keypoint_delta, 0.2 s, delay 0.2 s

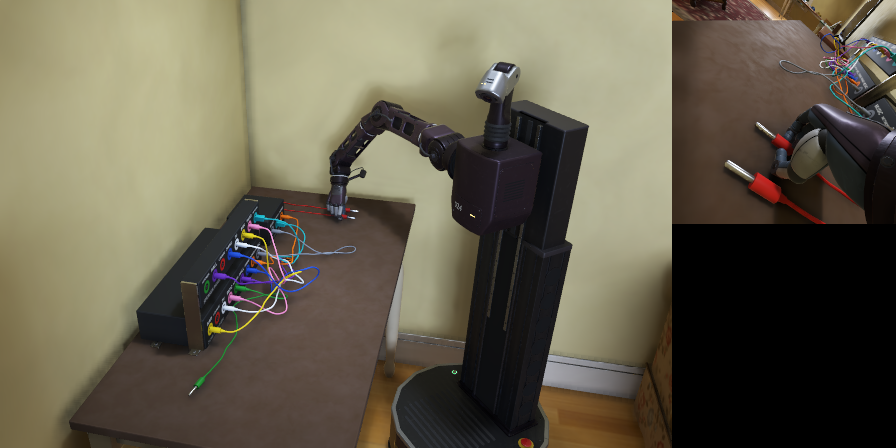R 34 1056 1957, 10 99 -2, -25 0 -97, 3, tips 14 29 91, 15 53 92, 5 37 62, -8 34 56, -18 33 50. Base. Camera 1054, 1 48 88, 100 -1 0

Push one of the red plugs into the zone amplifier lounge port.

R500501502500499495502499504t501504496i502490495m500500497r500500497l500500499 B500500500
